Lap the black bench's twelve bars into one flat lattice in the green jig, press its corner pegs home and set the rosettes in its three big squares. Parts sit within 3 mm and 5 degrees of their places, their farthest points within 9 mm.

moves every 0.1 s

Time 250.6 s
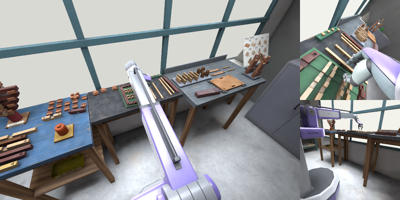C543 R500649460500600500591500540029t515526622i524570623m506569623r491531578l482532570e481601421

R560499523500500500500
R561499523
R561499523
R561499523
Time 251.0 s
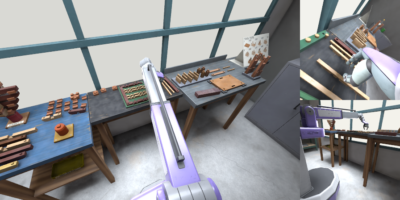C543 R524649470500600500591500540029t515526622i524570623m506569623r491531578l482532570e502601430

R560499523
R558500522
R551501519
R538503514
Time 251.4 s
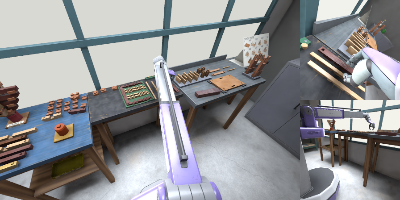C543 R546649479500600499592500540029t515526622i524570623m506569623r491531578l482532570e522601439

R525505509
R513504504
hold
hold
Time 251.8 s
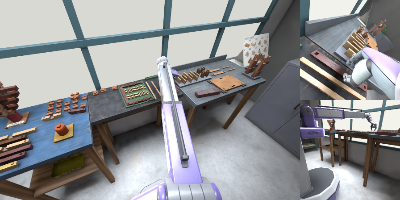C543 R551651481500600500591500540029t515526622i524570623m506569623r491531578l482532570e528603441

hold
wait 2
R499499499
hold
hold
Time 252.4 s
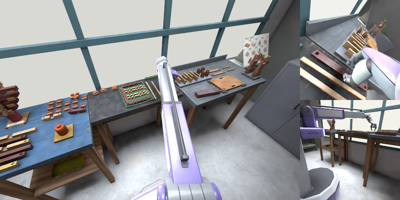C543 R551651481500600500592500540029t515526622i524570623m506569623r491531578l482532570e528603441

R500499499
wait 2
R500503499500499500500
R500508499
R500513499
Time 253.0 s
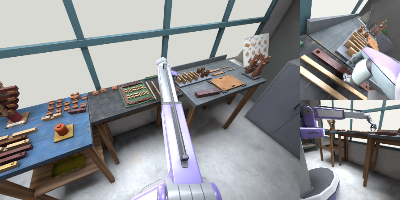C543 R551653481500600500591500541029t515526622i524570623m506569623r491531578l482532570e528605441

R500515500
R501513500
R502510500
R502505499
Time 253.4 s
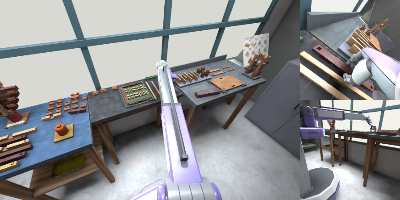C543 R551658481500600500591500541028t515526622i524570623m506569623r491531578l482532570e528610441

hold
R500499499
Rt500503500i500493499m500496500
Rt500505500i500491499m500495500
Rm500495500
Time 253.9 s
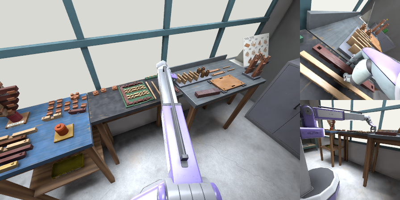C543 R551659481500600500591500541022t515528622i524564623m506567623r491531578l482532570e528610441

Rt500505500i500497500m500495500
Rt500499500i499501500m500495500
Rt500501500i499500500m500499500
Rt501506498i499497500m500498499r500500499l501500500
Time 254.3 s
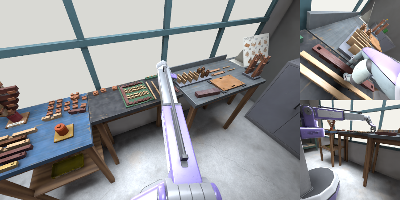C543 R551659481500600500591500541021t515527623i524564623m506563624r491531578l482532570e528610441

Rt501513496i499494499m500496498r500499496l501499497
Rt501515495i499493498m500494497l501499496
Rr500499496l501499496
Ri499493498m500493497r500499496l502499496
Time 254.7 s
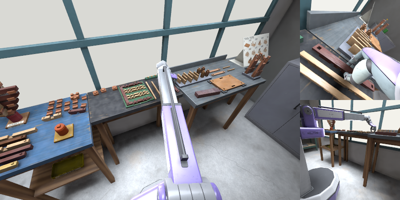C543 R551659481500600500591500541018t515530622i523563623m506563623r492530575l483531566e528610441

Rr500499496l501500496
Rr500499496l501500496
Rr500499496l501499496
Rr500499496l501500496
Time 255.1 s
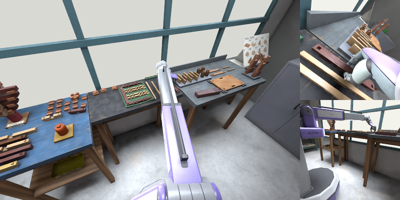C543 R551659481500600500591500541018t515530622i523563623m507563623r492529570l484530560e528610441

R500496499r500499496
R500486499r500499496
R498475498t502513496r500500496l500500498
R484472493
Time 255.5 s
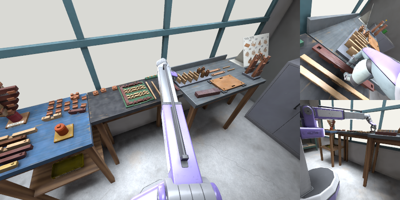C543 R551654481500600500591500541018t515530622i523563623m507563623r492528567l484531558e528606441

R467477487501500499500
R454486482501500498500r500500497
R448494479501501498500
R445498478501501498500
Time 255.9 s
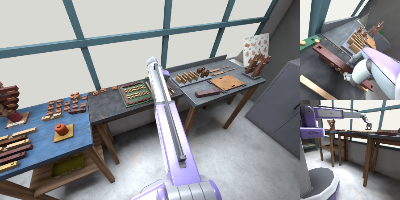C543 R531648474503600502591497540018t515530622i523563623m507563623r492528565l484531556e512601434

R445499478501501498500
R444499478501500498500
R445499479501500498500
R449500480501500498500
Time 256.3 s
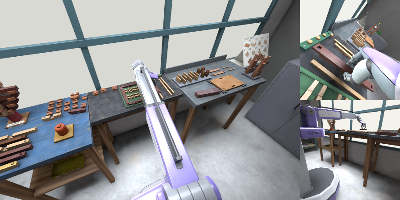C543 R508648465507600503591493540018t515530622i523563623m507563623r492528565l484531556e491603426

R456501483501501498500
R467503487
R479505491
R490504495
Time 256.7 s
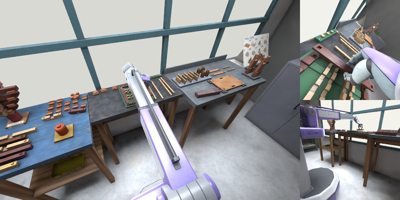C543 R496650460508600504592491539018t515530622i523563623m507563623r492528565l484531556e478605421

hold
hold
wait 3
R502498500
hold
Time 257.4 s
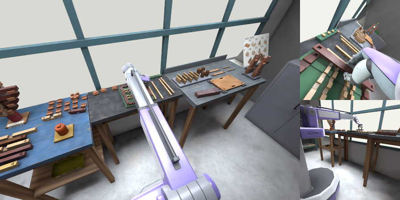C543 R496650460508600504592491539018t515530622i523563623m507563623r492528565l484531556e477605420

R502498500
hold
hold
R501499499
R500501499500499499500
